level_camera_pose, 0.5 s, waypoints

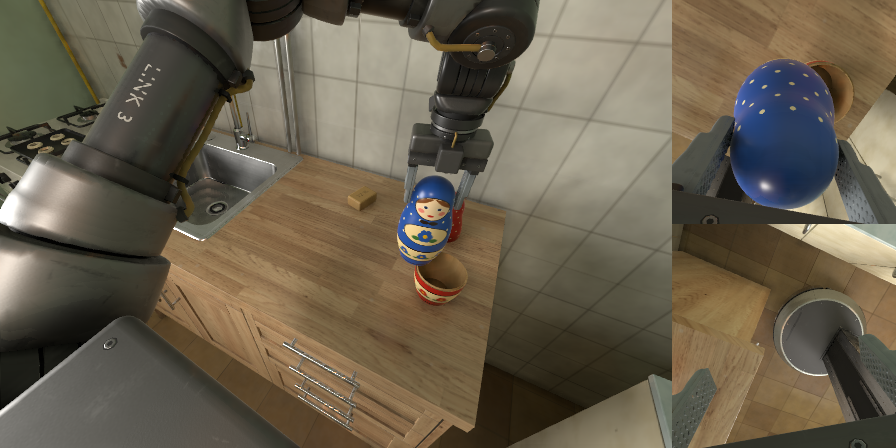R 363 261 55, 0 100 0, 14 0 -99, 110. L 169 304 394, 0 100 -1, 98 0 -22, 74. Base. Head 31 43. Camera 562, 0 68 73, 100 0 0
R591565264500600500514500401110 L542576348500600499598500478074 B500500500 E500500

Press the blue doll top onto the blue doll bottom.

R591565264500600500515500401110 L556580344500600500598500478064 B500500501
